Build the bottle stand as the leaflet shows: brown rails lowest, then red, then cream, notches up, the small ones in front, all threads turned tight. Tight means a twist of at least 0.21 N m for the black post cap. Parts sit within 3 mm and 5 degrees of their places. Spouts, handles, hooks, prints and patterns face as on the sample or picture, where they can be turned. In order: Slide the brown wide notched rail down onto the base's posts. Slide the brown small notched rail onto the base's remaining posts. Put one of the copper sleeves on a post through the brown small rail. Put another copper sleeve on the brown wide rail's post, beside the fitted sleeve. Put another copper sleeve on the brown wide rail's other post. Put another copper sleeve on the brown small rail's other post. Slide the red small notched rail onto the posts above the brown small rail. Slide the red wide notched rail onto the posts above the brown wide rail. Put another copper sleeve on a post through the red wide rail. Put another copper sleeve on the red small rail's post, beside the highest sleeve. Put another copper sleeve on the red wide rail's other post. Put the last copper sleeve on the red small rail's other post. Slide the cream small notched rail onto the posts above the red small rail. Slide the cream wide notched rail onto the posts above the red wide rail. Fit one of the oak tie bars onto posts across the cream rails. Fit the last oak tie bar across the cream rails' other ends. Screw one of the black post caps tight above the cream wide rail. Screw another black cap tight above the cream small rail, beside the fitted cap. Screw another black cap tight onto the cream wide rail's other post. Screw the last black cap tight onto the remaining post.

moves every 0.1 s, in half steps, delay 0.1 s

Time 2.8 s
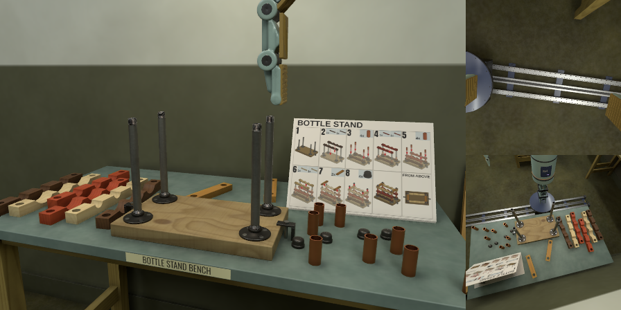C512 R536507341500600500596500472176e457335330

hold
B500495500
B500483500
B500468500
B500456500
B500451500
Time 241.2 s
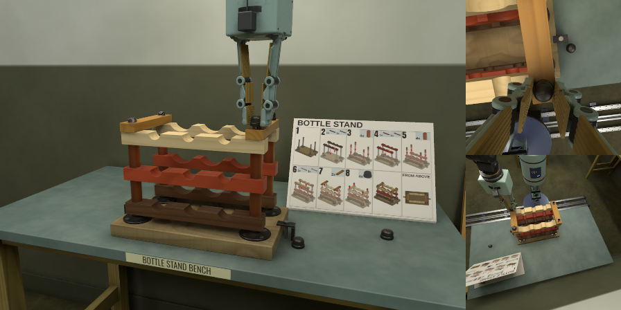C512 R513521445500600500581500441031e465346386

R500500500500582500500
R500500500500582500500
R500500500500580500500
R500500500500580500500
R500500500500580500500
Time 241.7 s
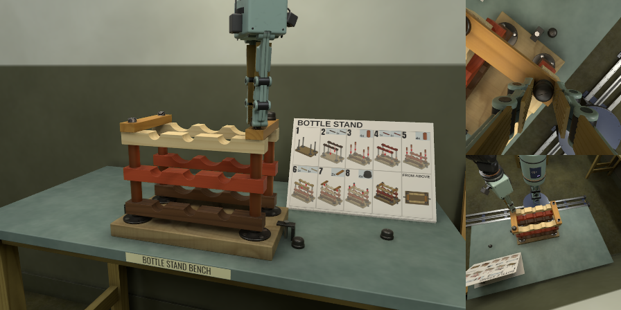C512 R513521445500600500517500401031e465346386

R502500499500580500500
R502500499500580500500
R502500499500582500500
R500500500500582500500
R500500500500580500500
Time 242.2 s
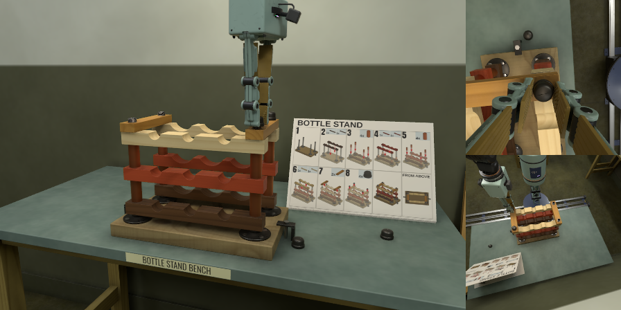C512 R513521445500600500437500423031e465346386

R502500499500580500500
R502500499500580500500
R502500499500580500500
R500500500500580500500
R500500500500580500500
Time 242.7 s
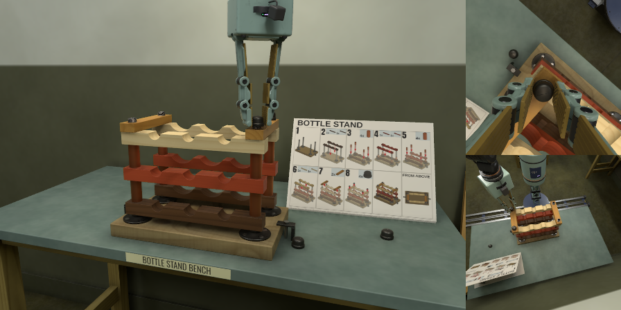C512 R513521445500600500402500481031e465346386

R499500498498582501500
R500500497498582501500
R499500498500558500500
R499500498500526500500
hold
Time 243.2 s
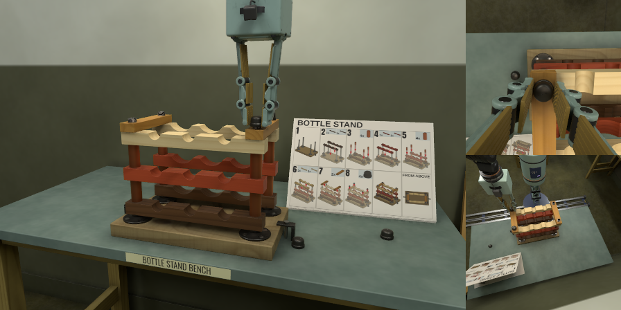C512 R513521445500600501410500544031e465346386

hold
R499500498500500500510
R499500498500500500508
hold
hold
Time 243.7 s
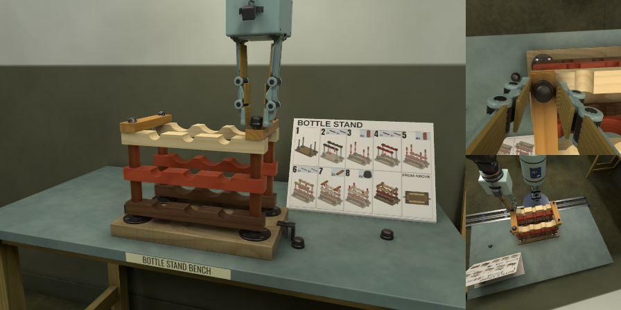C512 R513521445500600500411500546039e465346386

R500500500500492500500
R500500500500462500500
R500500500500432500500
R500500500500420500500
R500500500500420500500
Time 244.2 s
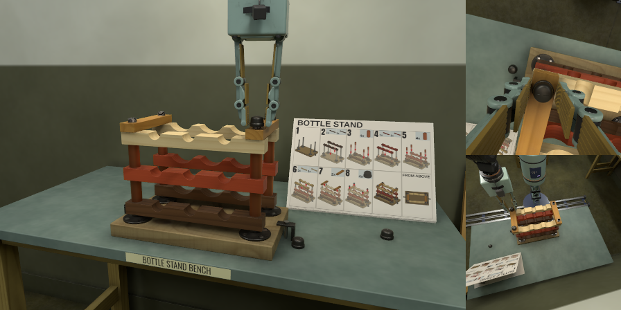C512 R513521445500600500401500512039e465346386

R500500500500420500500
R500500500500418500500
R500500500500418500500
R500500500500420500500
R500500500500420500500
